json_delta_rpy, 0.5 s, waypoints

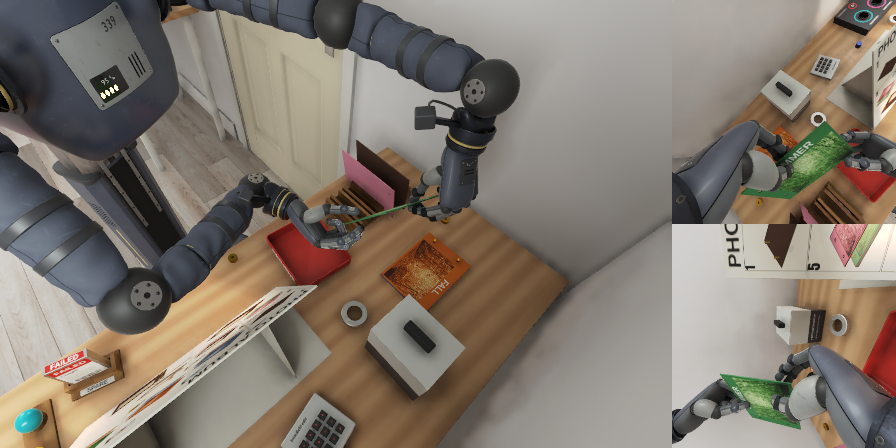R 536 32 199, 85 40 34, 52 -63 -58, 18, tips 16 30 125, 24 63 126, 6 63 125, -10 40 66, -22 39 59. L 633 77 256, -48 16 -86, -61 65 46, 0, tips 15 -40 124, 23 -53 125, 7 -52 125, -10 -43 56, -22 -42 51. Base. Camera 640 -339 743, -20 53 -82, 92 40 3

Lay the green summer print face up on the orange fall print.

{"right": {"position": {"x": -0.1, "y": 0.0, "z": 0.0}, "rotation": {"roll": -0.1, "pitch": 0.0, "yaw": -0.2}, "grip": 0.02, "thumb": {"thumb_x": -0.7, "thumb_y": 9.4, "thumb_z": 0.1}, "index": {"index_x": -0.9, "index_y": -9.6, "index_z": 0.2}, "middle": {"middle_x": 0.0, "middle_y": -9.5, "middle_z": 0.1}, "ring": {"ring_x": -0.1, "ring_y": -0.9, "ring_z": -0.6}, "little": {"little_x": 0.4, "little_y": 0.3, "little_z": -0.7}}, "left": {"position": {"x": 0.0, "y": 0.1, "z": 0.0}, "thumb": {"thumb_x": 1.9, "thumb_y": -15.3, "thumb_z": -6.0}, "index": {"index_x": -1.3, "index_y": 6.6, "index_z": -2.5}, "middle": {"middle_x": -1.6, "middle_y": 8.7, "middle_z": -4.7}, "ring": {"ring_x": -0.1, "ring_y": -0.2, "ring_z": -0.1}, "little": {"little_x": 1.2, "little_y": 1.7, "little_z": 1.6}}, "base": {"forward": 0.0, "left": 0.0, "turn_left": 0.1}}
